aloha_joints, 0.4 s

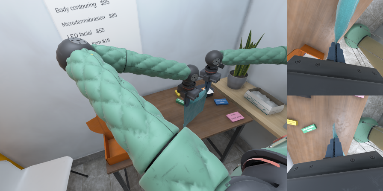R joints 73 58 -78 124 81 -93 139, 630 -243 278, 0 0 -100, -96 -29 0, 2. L joints 108 22 -117 122 94 -65 22, 571 -41 277, 0 0 -100, -96 -29 0, 2. Torso joints 808. Base. Camera 100 354 856, 74 -22 -64, -38 -92 -12
[1.884, 0.388, -2.036, 2.134, 1.641, -1.129, 0.385, 0.02, 1.279, 1.004, -1.366, 2.170, 1.409, -1.623, 2.424, 0.02, 0.808, 0.000, 0.000, 0.000]

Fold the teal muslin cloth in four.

[1.872, 0.380, -2.037, 2.158, 1.612, -1.124, 0.317, 0.00, 1.247, 1.048, -1.362, 2.247, 1.393, -1.613, 2.561, 0.05, 0.808, 0.000, 0.000, 0.000]
